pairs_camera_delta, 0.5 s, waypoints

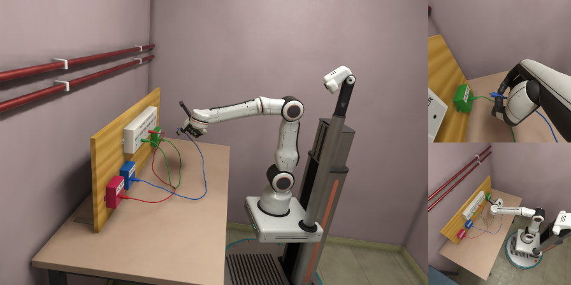R -177 -57 1589, -67 43 61, 51 -33 79, 0, tips 25 52 155, 26 79 157, 9 64 89, -14 60 80, -31 59 72. Base. Camera 757, 12 -92 -37

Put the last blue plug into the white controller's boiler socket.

position x=-55 y=-28 z=-44 rotation rx=-5.2 ry=-16.1 rz=-17.3 thumb thumb_x=+1 thumb_y=+9 thumb_z=-4 index index_x=+1 index_y=-8 index_z=-4 middle middle_x=+0 middle_y=+0 middle_z=+0 ring ring_x=+0 ring_y=+0 ring_z=+0 little little_x=+1 little_y=-1 little_z=+0 | base forward=+0 left=+0 turn_left=+0.0
